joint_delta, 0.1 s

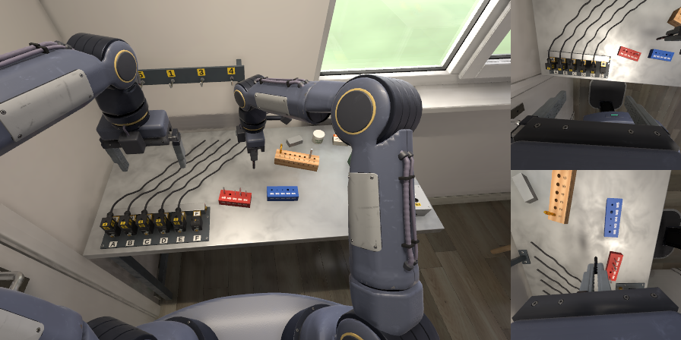R joints -18 52 4 72 -25 66 120, 556 -41 162, 1 -1 -100, -100 -6 -1, 6. L joints -22 10 -4 97 -19 80 22, 403 182 332, 0 0 -100, 0 -100 0, 110. Torso joints 540. Camera 48 -5 746, 61 -5 -79, -8 -100 0

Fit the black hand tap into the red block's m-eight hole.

R439503487529520481628494
